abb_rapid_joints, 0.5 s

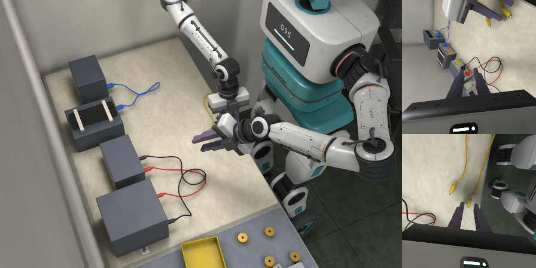R joints 86 22 -113 122 67 -58 26, 309 6 40, 4 25 -97, -99 17 0, 30. L joints 110 52 -125 127 -123 28 -46, 467 79 179, 45 -55 -71, -45 54 -71, 30. Torso joints 396. Base. Camera 874 779 1354, -29 -50 -81, -88 48 2
T_ROB_R: MoveAbsJ [86.3,21.9,-113.0,121.7,66.7,-57.7,26.0], vmax, fine, tool0;
T_ROB_R: g_MoveTo 29.5;
T_ROB_L: MoveAbsJ [110.0,52.4,-125.1,127.2,-123.4,28.4,-45.9], vmax, fine, tool0;
T_ROB_L: g_MoveTo 29.5;
Set_torso [395.8];
Set_base [0.0,0.0,0.0];

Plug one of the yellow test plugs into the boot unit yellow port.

T_ROB_R: MoveAbsJ [83.1,21.4,-114.9,119.5,62.7,-56.2,26.2], vmax, fine, tool0;
Set_base [0.1,0.0,0.0];
